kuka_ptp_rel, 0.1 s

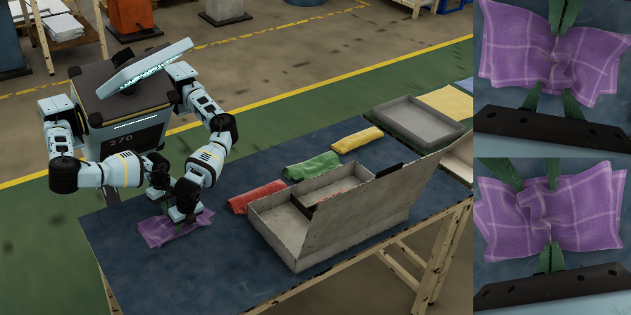R joints 127 17 -104 111 82 -75 86, 441 -17 18, 13 3 -99, 17 -99 -1, 2. L joints 121 4 -99 64 104 -88 -119, 548 2 21, -21 0 -98, -5 100 1, 39. Torso joints 341. Base. Camera 1707 -473 1272, -68 41 -61, 52 86 -1

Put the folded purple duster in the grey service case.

R: GRIP(0.3)
L: PTP_REL {A1 -0.09, A2 0.00, A3 0.01, A4 0.03, A5 0.06, A6 -0.01, A7 0.30}
L: GRIP(35.5)
